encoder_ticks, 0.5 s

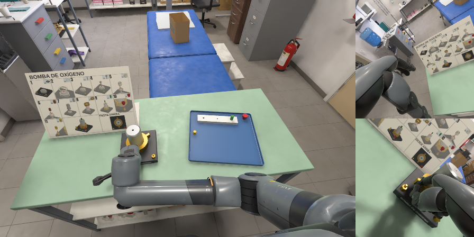R joints 30 10 -75 96 -6 -84 77, 430 130 53, 0 0 -100, 99 13 0, 0, tips 36 77 95, 29 109 121, 6 40 65, -13 38 59. L joints -23 71 63 142 82 -104 44, 358 422 456, -1 0 -100, -95 -30 1, 96, tips 17 13 122, 29 -106 123, 6 -107 125, -18 -107 121. Torso joints 769. Base. Head -8 50. Camera 126 -10 679, 63 -9 -77, -14 -99 0
2384,2157,1196,3143,1981,1093,2929,0,36,77,95,29,109,121,6,40,65,-13,38,59,1789,2853,2765,3665,2981,870,2543,96,17,13,122,29,-106,123,6,-107,125,-18,-107,121,769,0,0,2048,1958,2621

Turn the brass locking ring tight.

2386,2145,1200,3127,1978,1094,2938,0,36,77,95,30,111,120,6,40,66,-13,38,59,1789,2852,2765,3664,2981,871,2542,96,17,13,122,29,-106,123,6,-107,125,-18,-107,121,769,0,0,2048,1959,2621
